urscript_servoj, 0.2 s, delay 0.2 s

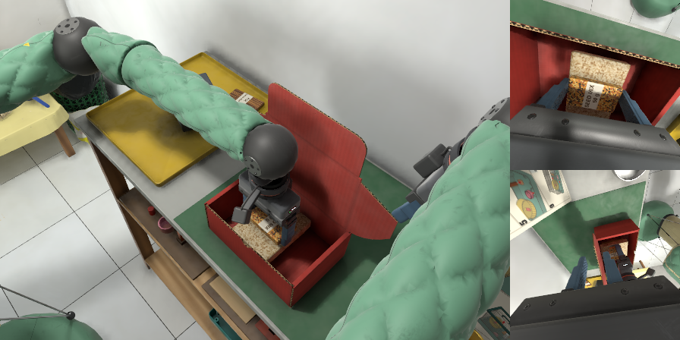R joints -34 122 41 76 134 -95 -82, 767 -593 252, -1 34 -94, -100 -4 0, 30. L joints 103 -10 -90 74 102 -91 87, 676 -391 63, 0 0 -100, -4 100 0, 89. Torso joints 452. Base. Camera 374 -704 750, 42 48 -77, 75 -66 -1
servoj([-0.5979, 2.1268, 0.7142, 1.3320, 2.3433, -1.6602, -1.4340]) # right
rq_move(185) # right
servoj([1.7972, -0.1788, -1.5635, 1.2932, 1.7841, -1.5909, 1.5165]) # left
rq_move(48) # left
set_torso([0.452])
set_base([0.000, 0.000, 0.0000])

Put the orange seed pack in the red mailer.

servoj([1.7961, -0.1800, -1.5635, 1.2917, 1.7842, -1.5921, 1.5159]) # left
rq_move(4) # left
set_base([0.000, 0.000, -0.0002])
